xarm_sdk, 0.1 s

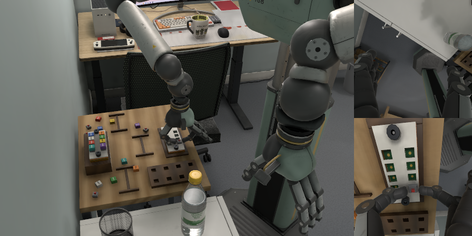R 329 -155 838, -1 -1 -100, -88 47 0, 18, tips 0 -18 129, 23 98 133, 0 17 131, -23 102 130. L 484 309 1095, 0 0 -100, 0 -100 0, 126, tips 0 76 145, 23 -74 147, 0 -74 147, -23 -74 147. Camera 935 525 1629, -53 -60 -60, -76 65 1
right.set_servo_cartesian([329.0, -155.4, 838.5, 180.0, -0.7, -117.9])
right.set_gripper_position(120)
right.move_thumb(0.0, -18.5, 128.5)
right.move_index(23.0, 97.7, 133.3)
right.move_middle(0.0, 17.0, 130.6)
right.move_ring(-23.0, 102.2, 129.6)
left.set_servo_cartesian([484.1, 308.9, 1094.7, 179.9, 0.1, 0.0])
left.set_gripper_position(850)
left.move_thumb(0.0, 75.7, 144.9)
left.move_index(23.0, -74.1, 146.5)
left.move_middle(0.0, -74.1, 146.5)
left.move_ring(-23.0, -74.1, 146.5)

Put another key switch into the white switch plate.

right.set_servo_cartesian([328.6, -155.0, 845.9, 180.0, -0.6, -117.9])
right.set_gripper_position(121)
right.move_thumb(0.0, -18.6, 128.6)
right.move_index(23.0, 102.5, 129.7)
right.move_middle(0.0, 17.2, 130.6)
right.move_ring(-23.0, 102.3, 129.8)
left.set_servo_cartesian([484.2, 308.9, 1094.6, 179.9, 0.1, 0.0])
